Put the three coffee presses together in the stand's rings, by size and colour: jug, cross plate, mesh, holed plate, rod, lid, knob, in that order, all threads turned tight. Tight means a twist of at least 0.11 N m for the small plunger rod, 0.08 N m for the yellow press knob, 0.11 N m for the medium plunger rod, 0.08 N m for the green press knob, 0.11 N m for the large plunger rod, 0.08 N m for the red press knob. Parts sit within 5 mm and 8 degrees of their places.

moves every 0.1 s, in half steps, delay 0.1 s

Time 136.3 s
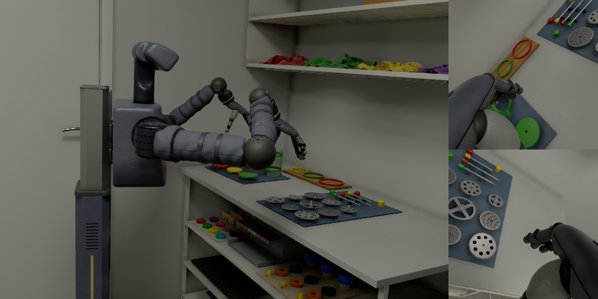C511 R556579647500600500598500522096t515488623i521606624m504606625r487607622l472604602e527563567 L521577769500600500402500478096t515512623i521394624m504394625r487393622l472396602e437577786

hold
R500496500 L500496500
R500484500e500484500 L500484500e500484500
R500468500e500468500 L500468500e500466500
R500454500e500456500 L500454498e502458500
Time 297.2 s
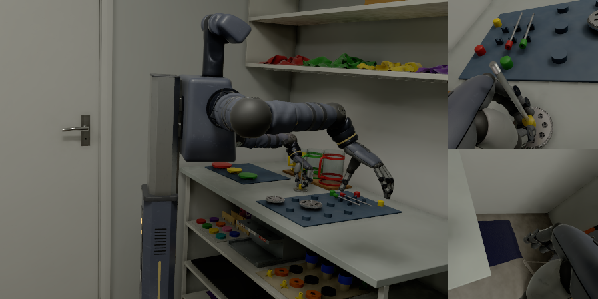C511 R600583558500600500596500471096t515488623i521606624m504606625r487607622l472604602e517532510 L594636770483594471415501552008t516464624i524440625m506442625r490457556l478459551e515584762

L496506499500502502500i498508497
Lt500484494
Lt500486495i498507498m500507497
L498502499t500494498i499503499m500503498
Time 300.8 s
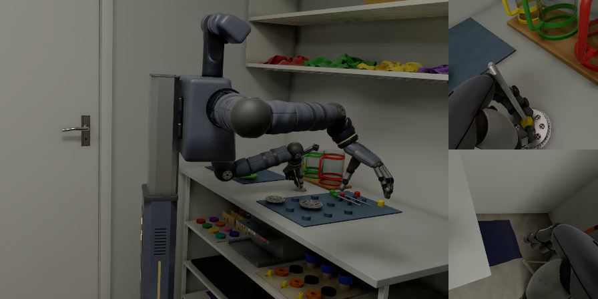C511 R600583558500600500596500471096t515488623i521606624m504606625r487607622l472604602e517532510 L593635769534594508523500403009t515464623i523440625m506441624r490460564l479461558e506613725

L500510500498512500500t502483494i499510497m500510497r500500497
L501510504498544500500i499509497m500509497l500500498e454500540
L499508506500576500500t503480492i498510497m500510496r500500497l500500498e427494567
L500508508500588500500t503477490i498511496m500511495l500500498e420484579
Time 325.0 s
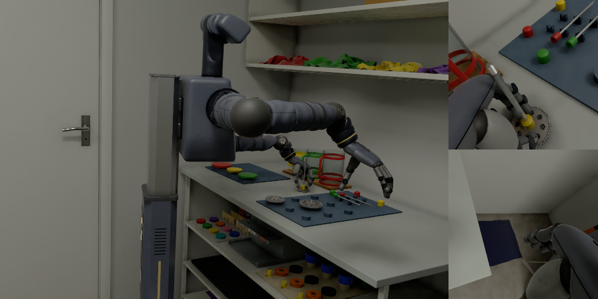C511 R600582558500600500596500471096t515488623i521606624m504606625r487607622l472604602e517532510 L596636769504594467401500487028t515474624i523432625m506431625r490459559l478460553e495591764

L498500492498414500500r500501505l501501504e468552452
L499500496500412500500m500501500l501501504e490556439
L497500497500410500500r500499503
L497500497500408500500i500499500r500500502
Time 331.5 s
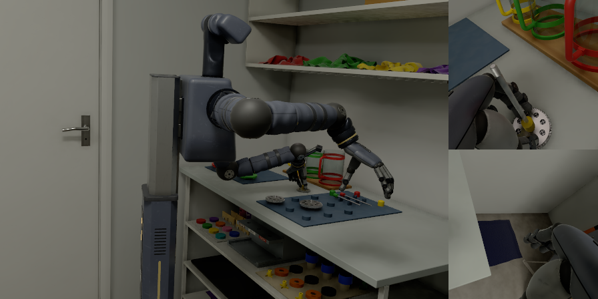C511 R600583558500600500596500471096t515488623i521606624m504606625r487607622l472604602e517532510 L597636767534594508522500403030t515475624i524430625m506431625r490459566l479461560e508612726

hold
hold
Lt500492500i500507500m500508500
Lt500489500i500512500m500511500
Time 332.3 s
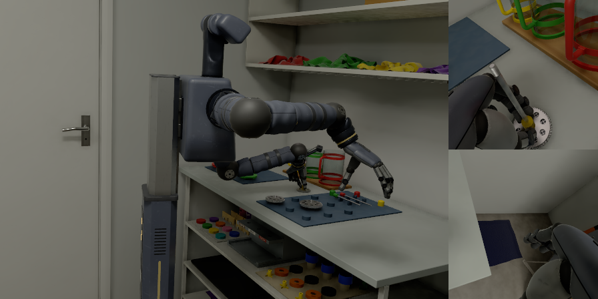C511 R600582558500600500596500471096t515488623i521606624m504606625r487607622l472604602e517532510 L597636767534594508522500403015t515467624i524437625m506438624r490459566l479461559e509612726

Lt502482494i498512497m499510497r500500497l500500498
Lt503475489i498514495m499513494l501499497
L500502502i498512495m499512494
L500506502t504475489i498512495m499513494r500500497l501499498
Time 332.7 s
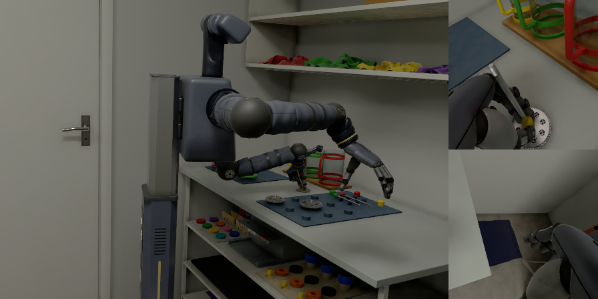C511 R600583558500600500596500471096t515488623i521606624m504606625r487607622l472604602e517532510 L597636767534594508522500403008t515464624i523441625m506441625r490460563l478461557e509612726

L500508502500516500500t503478491i498511496m500512495l500500498
L499508506500552500500t503476490i498511496m500512495r500500497l500500498
L500508508498580500500t503477490r500500497l500500498e424494569
L498508509498590500500t503478491i498510496l500499498e423480584
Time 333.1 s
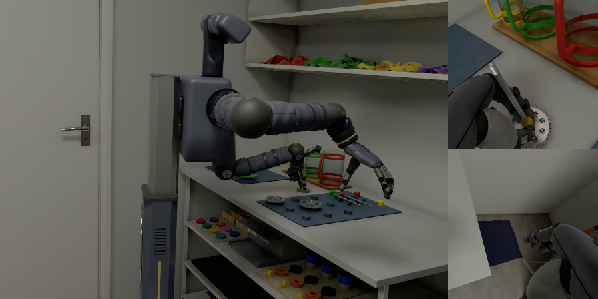C511 R600583558500600500596500471096t515488623i521606624m504606625r487607622l472604602e517532510 L597636767534594502505501400008t515464624i523441625m507441625r490460560l479460554e504613730

L499508506498590500500t503479492i498510497m499511495r500499498l500499498e433468588
L501508506500590500500t502480492r499499498l500499498
L503508503500592500500i499509497
L504508501498592500500t501481493m499510496r499499499l500499499
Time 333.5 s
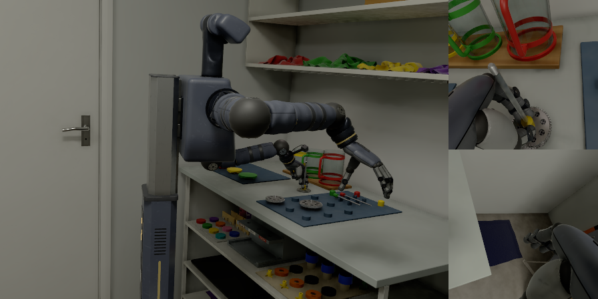C511 R600583558500600500596500471096t515488623i521606624m504606625r487607622l472604602e517532510 L597636768528594481443500418008t516464624i523441625m506441625r490459557l478459552e490606748

L505508503499590502500t501482493
L503508505499586502500i498508497r500498499
L503508503500586500500t500482493m500509496e552468520
L504508501500588500500
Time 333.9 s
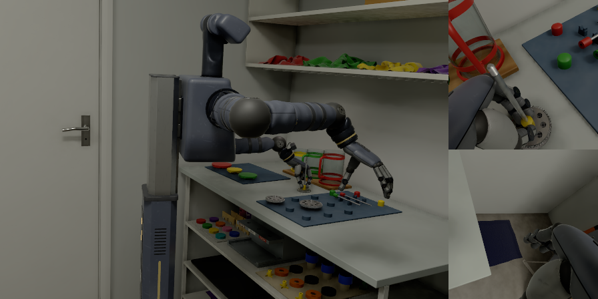C511 R600582558500600500596500471096t515488623i521606624m504606625r487607622l472604602e517532510 L597636768509594468404499471008t517464624i524441625m505441624r490458556l478458551e491593763

L506508499498590500500t499480492
L505508497498590500500i498510496m500509496
L503506495498578500500t498479491
L501506496500544500500t498478491m500510496
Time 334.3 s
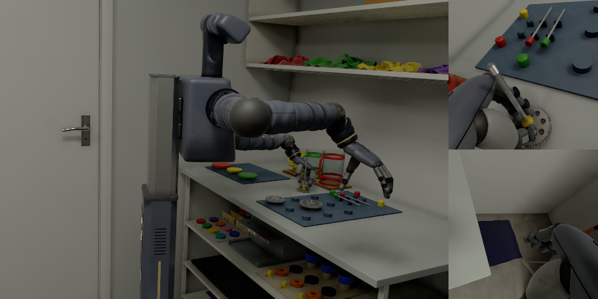C511 R600582558500600500596500471096t515488623i521606624m504606625r487607622l472604602e517532510 L598636768488594468406500535008t518464624i523441625m506441624r490457556l478458551e511586762

L500506498500516500500
Lt499477490i499511496
hold
L498506499t499484494i499507498m500508497
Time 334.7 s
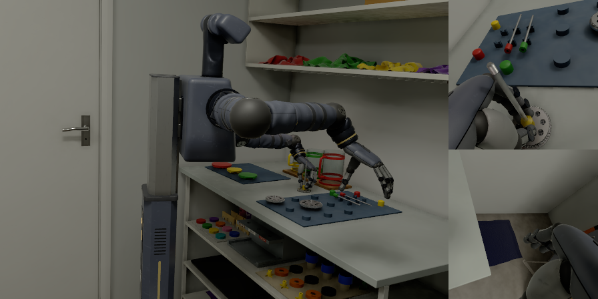C511 R600582558500600500596500471096t515488623i521606624m504606625r487607622l472604602e517532510 L598636768482594471415501553008t516464623i524441625m506441625r490457556l478458551e520582761

L498504499t500496499i499502500m500503499
L498500499t500501500i499499500m500499500
Lt500503500i499498500m500498500
L500500500500492500500t500503500i499497500m500496500
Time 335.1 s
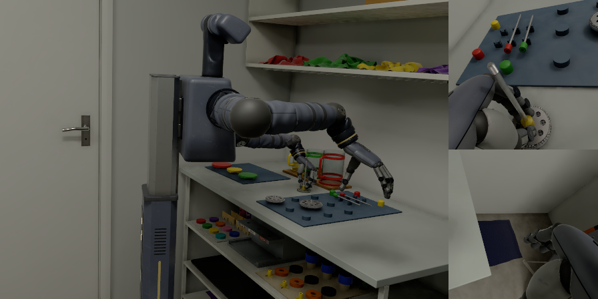C511 R600583558500600500596500471096t515488623i521606624m504606625r487607622l472604602e517532510 L598636768482594471415500553010t516465624i524440626m506440625r490457556l478458551e519582761

L498500500500462500500t500505500i499496500m500495500
L498498500500434500500t499509500i500492499m500492500r500501502l500500503
L496496499500422500500i500494500r500502506l501502505
L496496499500418500500i501496500r500501504l501503505
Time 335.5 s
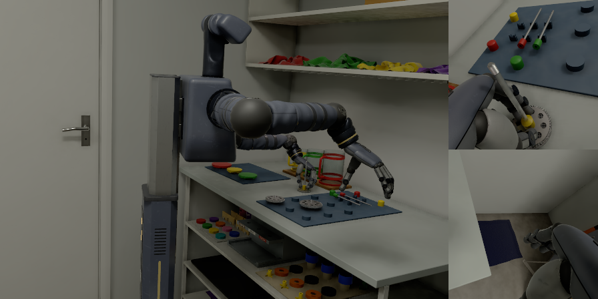C511 R600583558500600500596500471096t515488623i521606624m504606625r487607622l472604602e517532510 L598636768490594468404500529020t516470624i523435625m506435625r490457556l478458551e508587763

L495498497498418500500t499502501r500503504l501502504
L497500495498420500500r500502504l500500503
L497500495500420500500l500500502e458532477
L497498497500426498500l500500502
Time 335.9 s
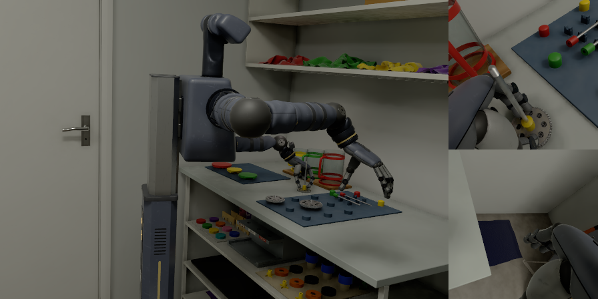C511 R600582558500600500596500471096t515488623i521606624m504606625r487607622l472604602e517532510 L598636767510594468405499469030t515476624i524431625m506431625r490461562l479461557e491592764

L498500499500454498500r500499502
hold
hold
L500502502
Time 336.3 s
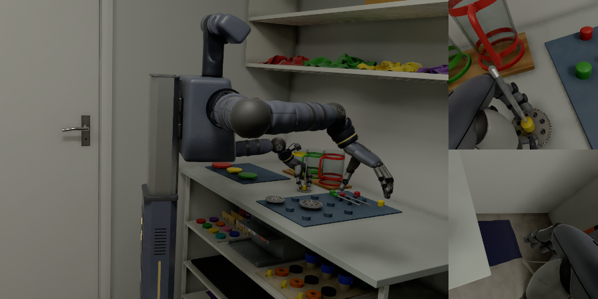C511 R600583558500600500596500471096t515488623i521606624m504606625r487607622l472604602e517532510 L598635767522594473421501438030t515476625i524431625m506431625r490460565l478461559e487598758

hold
hold
L498498500
L499498502
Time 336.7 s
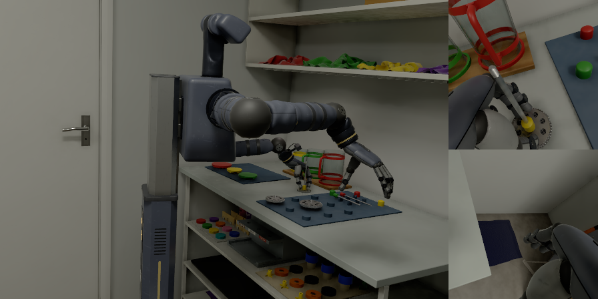C511 R600583558500600500596500471096t515488623i521606624m504606625r487607622l472604602e517532510 L598636767521594473421500439030t515476625i524431625m506431625r490460566l478461559e488598758

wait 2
Lt500498499i500501500
Lt500493499i500505500m500504500
Lt500494500
Li500505500
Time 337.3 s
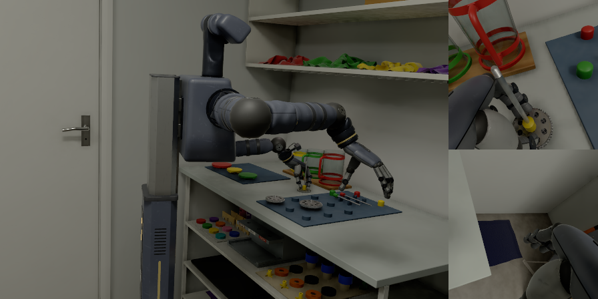C511 R600583558500600500596500471096t515488623i521606624m504606625r487607622l472604602e517532510 L597635768521594473421500439027t515474624i524433625m506431625r490460566l478461559e488598759

Lt500497500i500505500m500504500
Lt500496500i500505500m500504500
Lt500496500i500505500m500504500
Lt500496500i500505500m500504500
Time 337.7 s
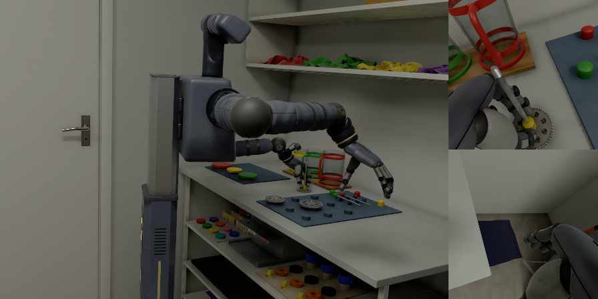C511 R600583558500600500596500471096t515488623i521606624m504606625r487607622l472604602e517532510 L597636768521594473421500439016t515468624i524439625m506437625r490460566l478461559e488598759

Lt500501500i499500500m501504501
Lm501504500
Lt500497499i499503499m500499500
Lt502483495i499511497m499505497r500500499l501500499
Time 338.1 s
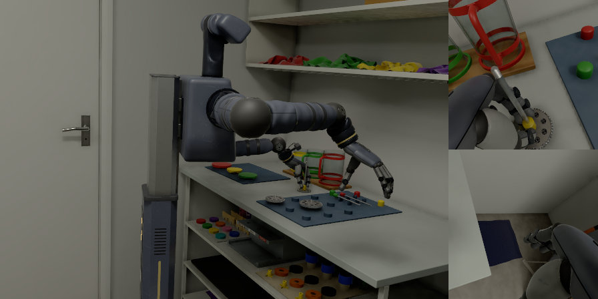C511 R600583558500600500596500471096t515488623i521606624m504606625r487607622l472604602e517532510 L597635768521594473421500439013t515468625i524440626m507441626r490460566l478461559e488598759

Lt503473490i498515495m499510495r500500497l501500497
L500506500t502482494i498511496m500506497
L502516500t503481493i497512496m500507497r500500497
L502520500500514500500t504478491i497513495m500508496r500500497l500500498
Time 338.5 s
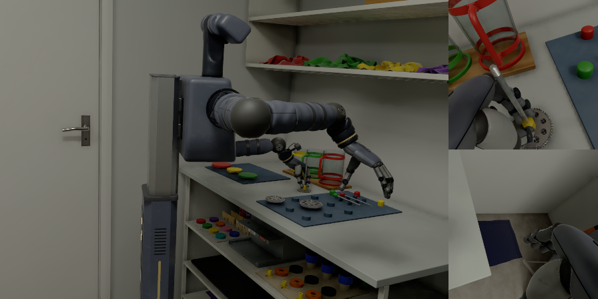C511 R600583558500600500596500471096t515488623i521606624m504606625r487607622l472604602e517532510 L598636768521594473421500439008t514465624i524442626m506442624r490460563l479460557e488598759

L502518500500538502500t504474489i497514494m499509496l500500498
L504518499499554502500t505472488i497516493m499510495r500500497l500499498
L504518499499558502500t504469485i496518492m499512494r500499497l501499498
L504516499499558502500t504466484i496518492l500499498
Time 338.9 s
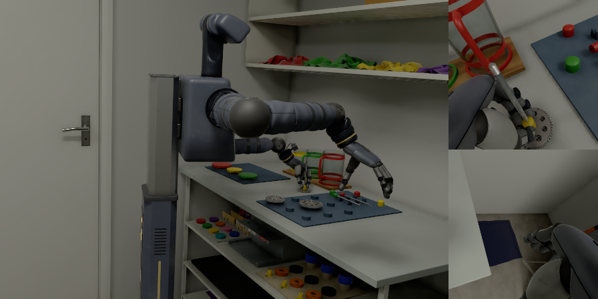C511 R600582558500600500596500471096t515488623i521606624m504606625r487607622l472604602e517532510 L598636768515594469409501459007t516465624i524443625m506443623r490460560l479460555e489593763

L504514499500560502500t502466484m500511496r500499498l500499498
L503514497500560502500t500466483i496519492r500499498l500499498
L503514495499560502500t498466483i495518492m500508497
L501512498499558502500t497469485m500507497r499499499
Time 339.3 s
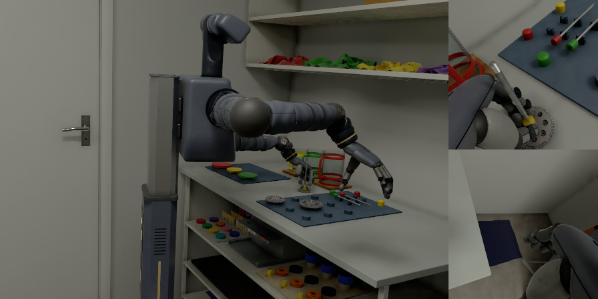C511 R600583558500600500596500471096t515488623i521606624m504606625r487607622l472604602e517532510 L598637768500594466400501501006t520464624i526442625m506445623r490459557l478459552e498589765

L501512498500560500500t495472487i494517493m500506498r499499499l500500499
L501514498500560500500t494473488m500505499
L501512498500558502500t493474488m501503499r500498499
L500512498501544504500t491474488m501502500
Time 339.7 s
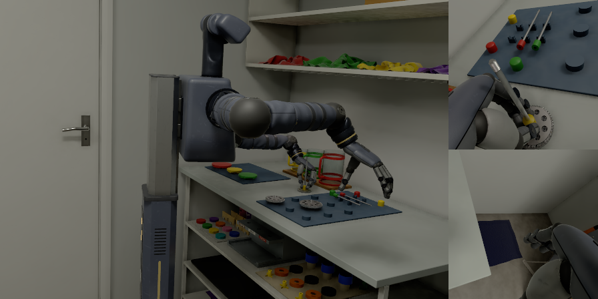C511 R600582558500600500596500471096t515488623i521606624m504606625r487607622l472604602e517532510 L599637768487594469410501543006t522464624i523441626m505447622r490458556l478458551e515584762

L498512499500522502500t490474488
hold
Lt488474488i498519492m501501501
Lt491475489
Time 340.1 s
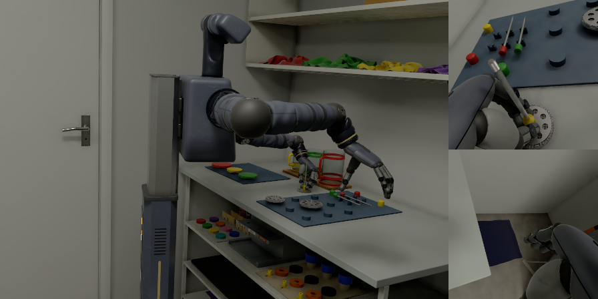C511 R600583558500600500596500471096t515488623i521606624m504606625r487607622l472604602e517532510 L599637768481594473420501560006t522464624i522440626m505446622r490457556l478458551e524579760

L498508499t495488496i499509497m500501500
L498502499t501500500i499500500m499500500
L498500499t500501500i499498500m500498500
L498498499t500503500i499497500m500497500
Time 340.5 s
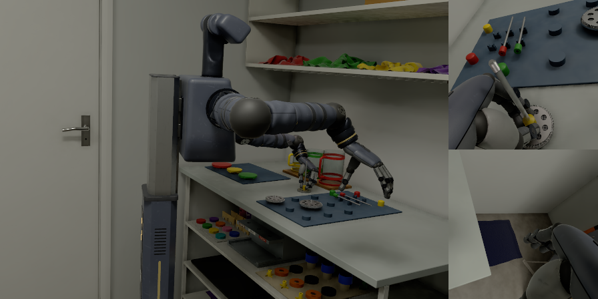C511 R600583558500600500596500471096t515488623i521606624m504606625r487607622l472604602e517532510 L599637768481594473420501560007t522465624i523440626m505446622r490457556l478458551e524580760

L496498501500482502500t499504500i499496500m500495501
L496496499500454502500t497509500i499492500m500488502r500502502l500501502
L494496499500434500500t495508500i500493499r500501504l500501503
L494494499500426498500t495506500i501496499m501492502r500502507l501502506
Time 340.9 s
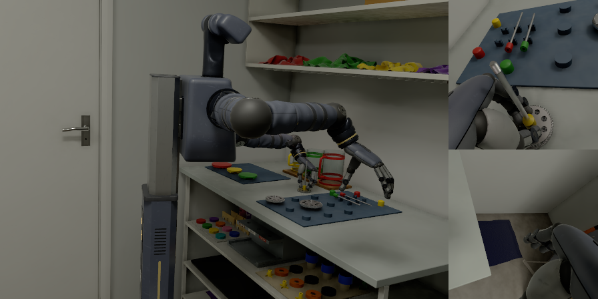C511 R600583558500600500596500471096t515488623i521606624m504606625r487607622l472604602e517532510 L598637767483594470411499546017t522470624i522435626m505440623r490457556l478459551e516583762

L493496497498424499500t496503500m501496501l500500504
L495498495498422499500t497501500i501500500m501498501r500500504l500500502
L497498497498438499500m500498501r500500502l500500502
L500496498498468499500r500500502
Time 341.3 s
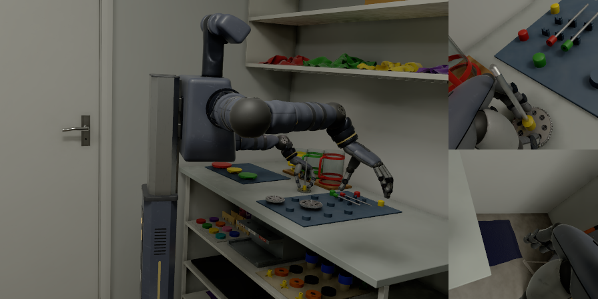C511 R600582558500600500596500471096t515488623i521606624m504606625r487607622l472604602e517532510 L598636767503594466400500491029t517476624i523431625m506432625r490459563l478460556e495589766

Lt499500500
Lr500500502l500500502
Lr500501501
Lr500501501
